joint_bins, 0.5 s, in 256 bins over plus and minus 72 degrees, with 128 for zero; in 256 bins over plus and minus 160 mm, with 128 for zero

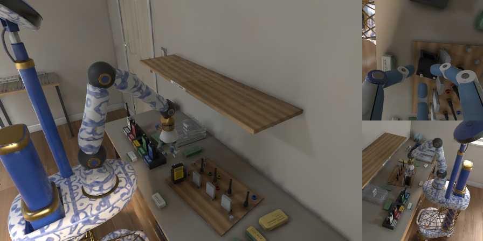R joints 5 11 5 125 -1 43 18, 412 -7 190, 0 0 -100, 95 -31 0, 31, tips 0 -23 146, 21 12 146, -20 12 146. Torso joints 528. Base. Camera 14 -806 915, 43 74 -51, 86 -52 -2

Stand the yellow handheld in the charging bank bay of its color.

136 135 128 129 129 121 103 55 128 128 128 128 128 128 128 128 128 128 128 128 128
